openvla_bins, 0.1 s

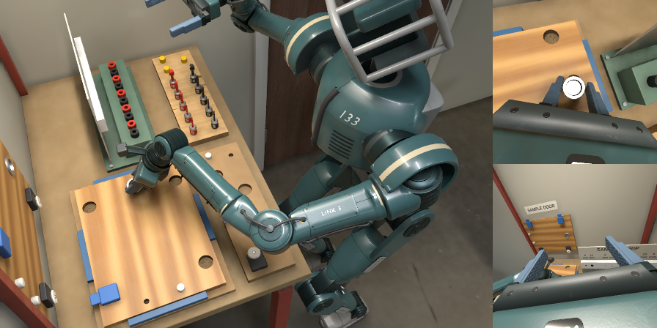R -189 -335 1122, -84 48 -27, -55 -69 47, 110. L -285 45 1254, -56 43 71, 15 -79 59, 43. Base. Camera 1079, 0 -60 -80

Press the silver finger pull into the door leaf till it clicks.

128 128 128 128 128 128 255 125 129 130 128 128 128 77 128 128 128
